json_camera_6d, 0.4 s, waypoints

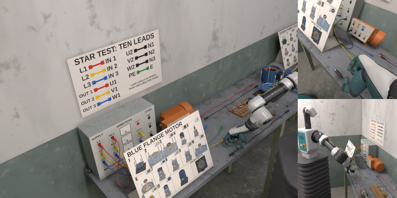R 435 251 1392, -7 96 29, -85 -20 48, 11, tips 17 28 106, 18 65 108, 6 43 74, -10 40 66, -21 39 59. Base. Camera 1004, -9 -85 -52
{"arm": {"position": [0.435, 0.251, 1.392], "rotation": [-0.519, 0.214, -0.828, -0.852, -0.203, 0.482], "gripper": 0.011, "thumb": [0.017, 0.028, 0.106], "index": [0.018, 0.065, 0.108], "middle": [0.006, 0.043, 0.074], "ring": [-0.010, 0.040, 0.066], "little": [-0.021, 0.039, 0.059]}, "base": [0.000, 0.000, 0.000]}

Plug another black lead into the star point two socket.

{"arm": {"position": [0.425, 0.274, 1.384], "rotation": [-0.519, 0.214, -0.827, -0.852, -0.203, 0.482], "gripper": 0.011, "thumb": [0.017, 0.029, 0.107], "index": [0.018, 0.065, 0.108], "middle": [0.006, 0.043, 0.074], "ring": [-0.010, 0.040, 0.066], "little": [-0.021, 0.039, 0.059]}, "base": [0.000, 0.000, 0.000]}
